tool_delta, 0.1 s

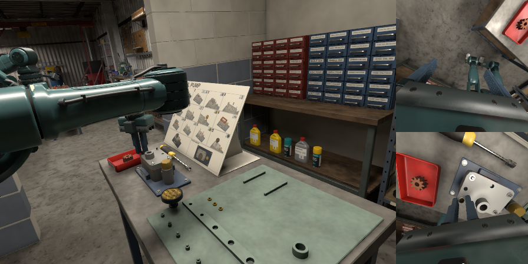R -225 295 724, 0 100 0, 93 0 -36, 17. L -586 162 815, 0 100 0, 82 0 -58, 110. Base. Camera 376, -3 33 94, 99 10 0

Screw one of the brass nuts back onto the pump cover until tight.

R500500500500500452500 L500500500
